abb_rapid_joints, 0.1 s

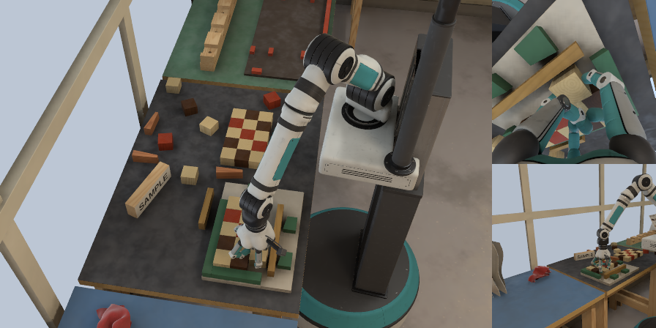R joints -62 38 107 -1 35 57, 298 454 61, 0 -1 -100, 100 9 0, 39, tips 0 28 100, 31 -9 150, 16 22 109, -16 22 109, -31 -9 151. Torso joints 724. Base. Camera 96 1303 1467, 17 -63 -76, -97 -25 -1
MoveAbsJ [-62.4,38.2,107.1,-0.6,34.9,57.5], vmax, fine, tool0;
g_MoveTo 38.8;
Set_thumb [0.0,28.0,100.4];
Set_index [31.0,-8.6,150.4];
Set_middle [15.6,21.9,108.6];
Set_ring [-15.9,22.0,108.6];
Set_little [-30.8,-9.2,150.7];
Set_torso [724.0];
Set_base [0.0,0.0,0.0];

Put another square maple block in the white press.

MoveAbsJ [-62.3,39.0,106.9,-0.6,34.1,57.3], vmax, fine, tool0;
g_MoveTo 38.6;
Set_thumb [0.0,28.1,100.4];
Set_index [21.7,-8.0,147.5];
Set_middle [15.6,21.9,108.7];
Set_ring [-16.0,22.1,108.7];
Set_little [-22.0,-7.6,148.7];
Set_base [-0.1,0.0,0.0];
